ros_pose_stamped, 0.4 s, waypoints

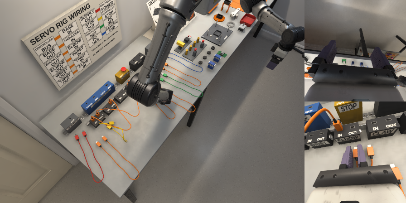R -108 -315 804, -90 0 -44, 0 100 0, 15. L 403 198 944, 0 0 -100, 0 -100 0, 94. Base. Camera 340 -798 1760, -32 40 -86, 79 62 0
right_pose: {position: {x: -0.1080, y: -0.3154, z: 0.8044}, orientation: {x: -0.001, y: -0.849, z: -0.001, w: 0.529}}
right_gripper: {position: 0.0148}
left_pose: {position: {x: 0.4026, y: 0.1978, z: 0.9439}, orientation: {x: -1.000, y: 0.000, z: 0.000, w: 0.000}}
left_gripper: {position: 0.0940}
base: {forward: 0.0000, left: 0.0000, turn_left: 0.000}

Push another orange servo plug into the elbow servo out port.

right_pose: {position: {x: -0.1193, y: -0.3162, z: 0.8879}, orientation: {x: 0.000, y: -0.949, z: 0.001, w: 0.316}}
right_gripper: {position: 0.0000}
left_pose: {position: {x: 0.4028, y: 0.1975, z: 0.9437}, orientation: {x: -1.000, y: 0.000, z: 0.000, w: 0.000}}
base: {forward: 0.0000, left: -0.0002, turn_left: 0.000}
